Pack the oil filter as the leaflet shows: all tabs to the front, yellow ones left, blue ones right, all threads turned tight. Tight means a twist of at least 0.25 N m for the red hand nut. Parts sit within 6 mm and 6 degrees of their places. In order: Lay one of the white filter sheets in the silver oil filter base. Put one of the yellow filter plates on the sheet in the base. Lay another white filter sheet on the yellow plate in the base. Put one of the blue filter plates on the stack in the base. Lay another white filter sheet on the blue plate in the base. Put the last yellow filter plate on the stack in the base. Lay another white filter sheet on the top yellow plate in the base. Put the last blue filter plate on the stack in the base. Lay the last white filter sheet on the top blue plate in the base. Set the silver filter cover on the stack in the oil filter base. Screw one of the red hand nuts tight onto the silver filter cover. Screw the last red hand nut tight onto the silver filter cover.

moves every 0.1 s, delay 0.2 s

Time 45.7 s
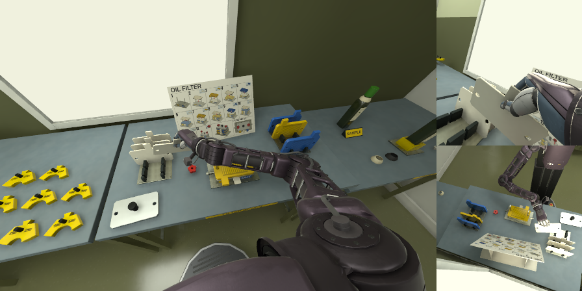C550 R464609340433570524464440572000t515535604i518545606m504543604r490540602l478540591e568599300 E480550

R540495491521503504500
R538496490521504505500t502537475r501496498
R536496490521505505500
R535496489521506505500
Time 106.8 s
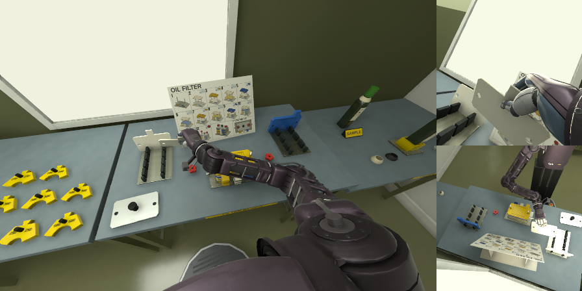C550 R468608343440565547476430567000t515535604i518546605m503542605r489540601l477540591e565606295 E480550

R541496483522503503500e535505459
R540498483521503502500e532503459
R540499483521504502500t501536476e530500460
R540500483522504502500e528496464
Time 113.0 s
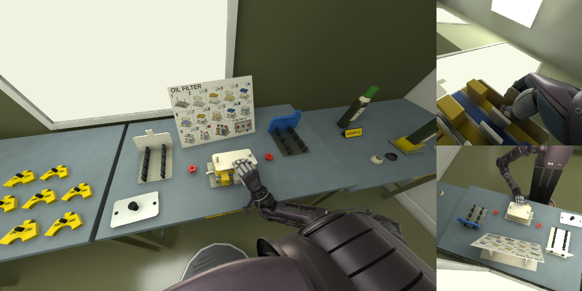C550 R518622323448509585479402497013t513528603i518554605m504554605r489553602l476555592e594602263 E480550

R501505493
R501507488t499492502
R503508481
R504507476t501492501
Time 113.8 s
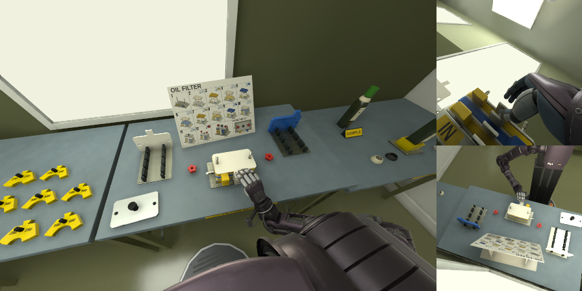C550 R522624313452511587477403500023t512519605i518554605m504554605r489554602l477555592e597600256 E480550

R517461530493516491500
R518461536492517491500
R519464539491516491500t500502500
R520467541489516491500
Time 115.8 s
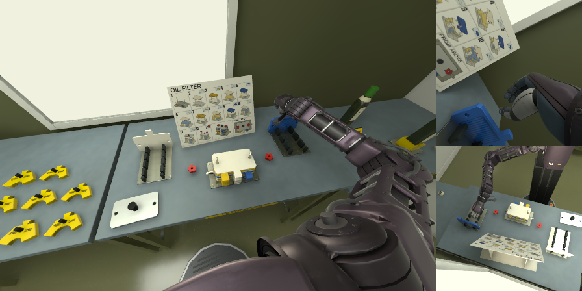C550 R576606391530587539473469591016t513525605i518554605m504554605r489554602l477555592e596575291 E480550

R533513521488503507500
R523508512492502506500
R513504505495501504500
R506501501
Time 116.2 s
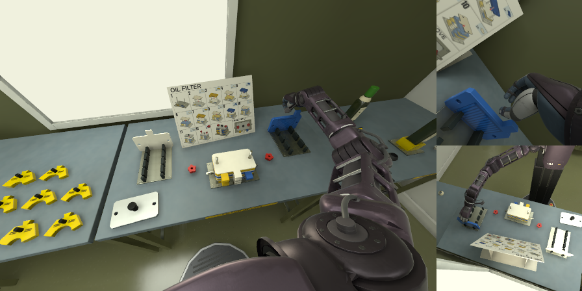C550 R589611399522595522478482596016t513525605i518554605m504554605r489554602l477555592e587575301 E480550

hold
R500499499500501500500
hold
hold
hold
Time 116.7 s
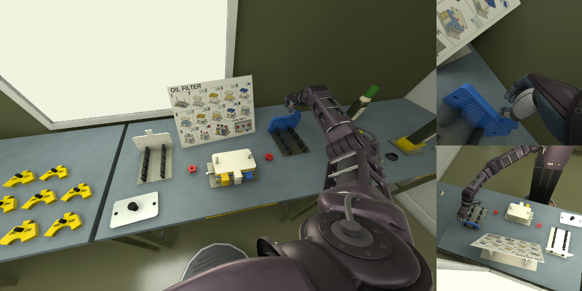C550 R591612400520596520480484597016t513525605i518554605m504554605r489554602l477555592e585574302 E480550

hold
hold
R500499497
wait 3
R499508499498500499500t500494500i500505501m499505501r500506501l500506500
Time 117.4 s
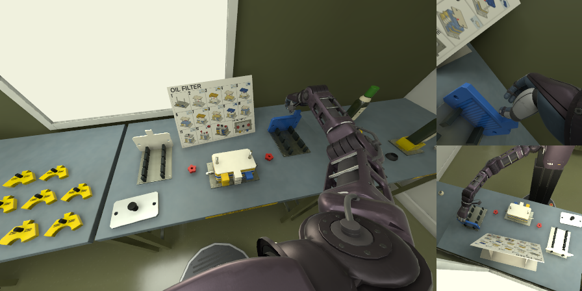C550 R591612400520596520480484597016t513525605i518554605m504554605r489554602l477555592e586574302 E480550

R499518499497500499500
R499529499495500499500t500495500i500504500
R499535499494500499500m500502500r500502500
R499530499495500499500
R498521499
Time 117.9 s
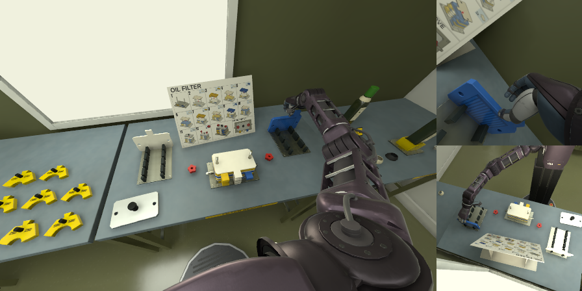C550 R591620400521596515479489597026t513520605i518559605m503559606r489559603l477561592e581577305 E480550

R499509498499500499500
hold
hold
hold
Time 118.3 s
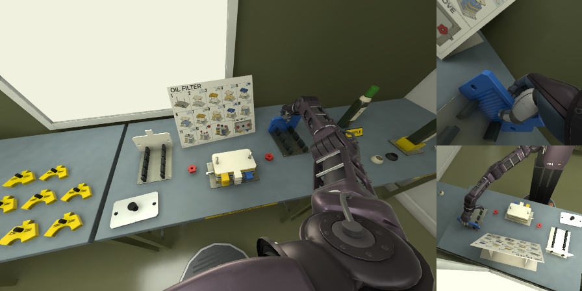C550 R591627399522597512479493598027t513520605i518559605m503559605r489560602l477561592e578578306 E480550

Rt500506500i500496500m500495500r500494500l500495500
hold
Rt500506500i500496500m500495500r500494500l500495500
Rt500505500i500496500m500494500r500494500l500495500
Rt500505500i500496500m500494500r500494500l500495500
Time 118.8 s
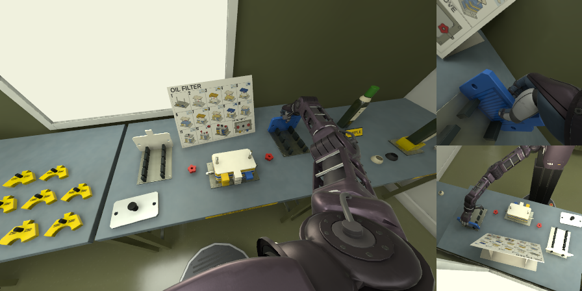C550 R591627399522597512479493598018t513524605i518555605m503555605r489555602l477557592e578578306 E480550

Rt500505500i500496500m500494500r500494500l500495500
Rt500500499i500496500m500499499r500499499l500495500
Rt500500499i500495500m500500499l500495500
Ri500497500l500495500
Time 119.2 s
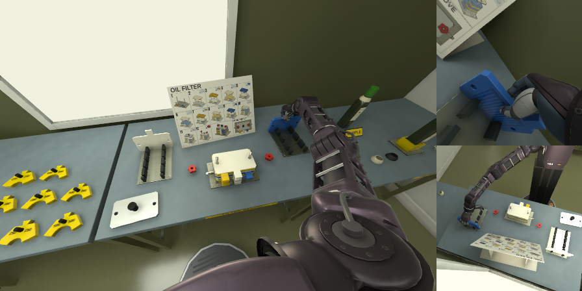C550 R591627399522597512479493598011t513527605i518551605m503550606r489550603l477552592e578578306 E480550

Rt501519494i500493497m500494498r501498499
Rt504534484i499486493m501489496r501497499
Rt506543474i499479489m501487494r501495498
R499498498t506540475m501487494l501497499
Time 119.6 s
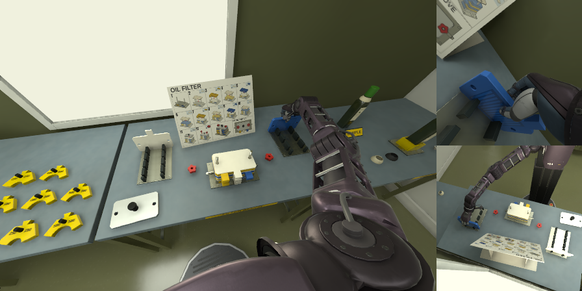C550 R591627399522597512479493598009t513528604i518550605m503550605r489550602l476547592e578578306 E480550

R499494499
R499488499t506539476m500486493
R499479499501500500500
R499472497502500499500r500494498
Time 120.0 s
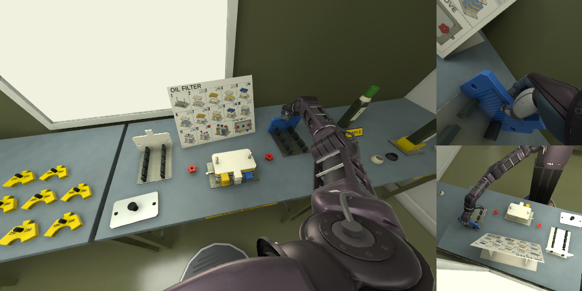C550 R591627399522597512479493598007t513530604i517550605m504550606r490550602l476546591e579578306 E480550

R497469494505500498500
R495471490508500496500
R489475484513499494500
R481478479516497494500t503537476i500475487
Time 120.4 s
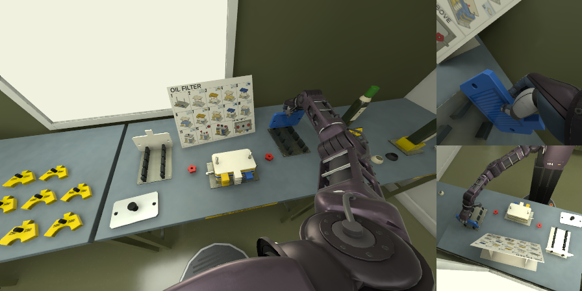C550 R591617399524596515478490597007t515530604i516551605m502549605r489548601l477544591e585576301 E480550

R471479473519496495500
R464478471520495497500t500536477i500474487
R458478468520494500500e524487471
R456480466520493501500e519488475
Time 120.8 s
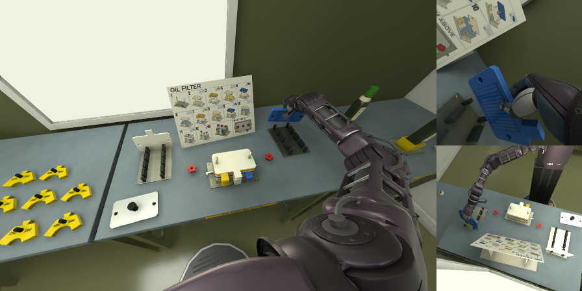C550 R583608391531588536474471592006t517531604i517552606m502549605r489546601l477544591e598574288 E480550

R455483465520494502500e514493479
R454485464520494503500e509504481
R455488463520494505500t499536478m502487493r501498500e504514483
R457491463520495505500e500526482
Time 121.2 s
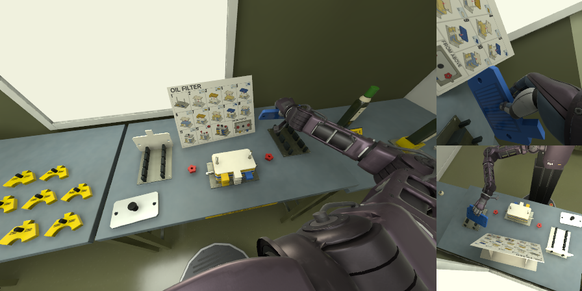C550 R567601379526575561467448579006t516531604i517552606m502549605r489546601l477544591e604571280 E480550

R460495462521496505500e495538480
R462497462521497506500e489548476
R463501461521497506500t498536478m503486493r500497499e484553472
R464503461521497506500
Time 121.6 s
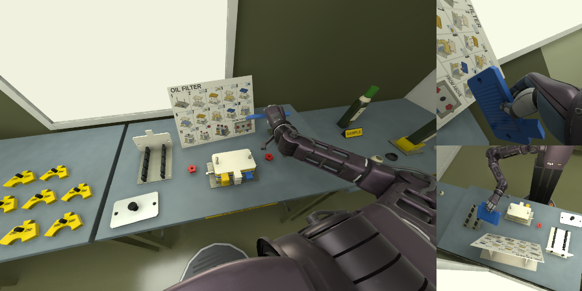C550 R550597366517557580466427559006t516531604i517552606m501548605r490546601l477544591e602584273 E480550

R465507461521497506500
R467509462520497506500e472545466
R469512462520498506500t498536478m504486492e472538469
R471514462520498506500e474530475
